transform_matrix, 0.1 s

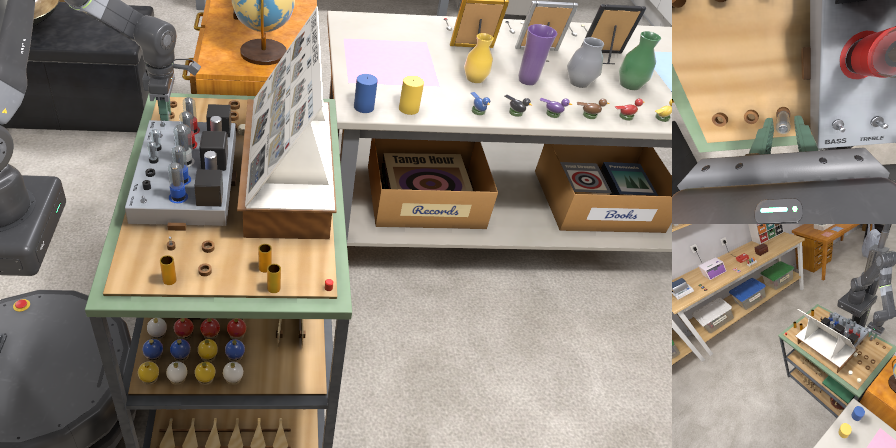R 382 360 55, 0 0 -100, 1 -100 0, 30. Base. Camera 713 -1134 1068, 7 73 -68, 100 -3 7
matrix: 1.000 0.008 -0.005 0.382 0.008 -1.000 -0.002 0.360 -0.005 0.002 -1.000 0.055; gripper: 0.030
base: 0.000 0.000 0.000

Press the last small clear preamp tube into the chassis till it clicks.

matrix: 1.000 0.007 -0.005 0.382 0.007 -1.000 -0.002 0.360 -0.005 0.002 -1.000 0.055; gripper: 0.008
